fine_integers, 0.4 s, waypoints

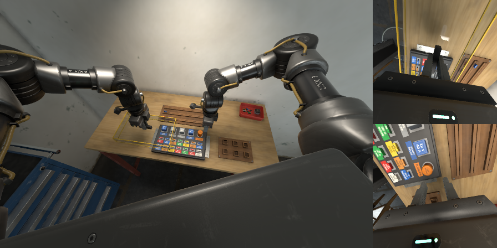R 459 -213 73, 1 0 -100, 92 -40 0, 41. L 522 109 103, 0 0 -100, 92 -39 0, 13. Base. Head -14 56. Camera 120 -17 655, 54 -14 -83, -24 -97 0
45882,-21337,7327,26237,17270,107,4053,52226,10878,10278,-26189,-17323,-56,1329,0,0,0,-2450,9763

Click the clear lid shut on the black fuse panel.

42606,-31101,8094,26245,17290,52,4053,48070,1293,10343,-26224,-17297,-12,0,5,0,3,-2442,9758
